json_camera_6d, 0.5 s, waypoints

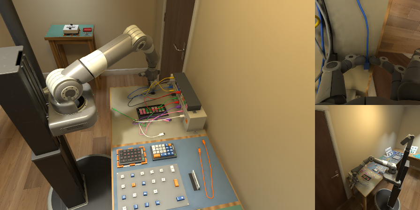R -59 -151 1499, -10 66 74, -29 -73 61, 9, tips 0 -17 158, 30 125 157, 0 15 160, -30 122 159. Base. Camera 1716, 7 -73 -68
{"arm": {"position": [-0.059, -0.151, 1.499], "rotation": [-0.951, 0.156, -0.266, -0.291, -0.733, 0.614], "gripper": 0.009, "thumb": [0.000, -0.017, 0.158], "index": [0.030, 0.125, 0.157], "middle": [0.000, 0.015, 0.160], "ring": [-0.030, 0.122, 0.159]}, "base": [0.000, 0.000, 0.000]}

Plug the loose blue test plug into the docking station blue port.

{"arm": {"position": [-0.059, -0.149, 1.500], "rotation": [-0.952, 0.159, -0.263, -0.292, -0.735, 0.612], "gripper": 0.000, "thumb": [0.000, -0.013, 0.158], "index": [0.030, 0.124, 0.157], "middle": [0.000, 0.010, 0.160], "ring": [-0.030, 0.124, 0.157]}, "base": [0.000, 0.000, 0.000]}
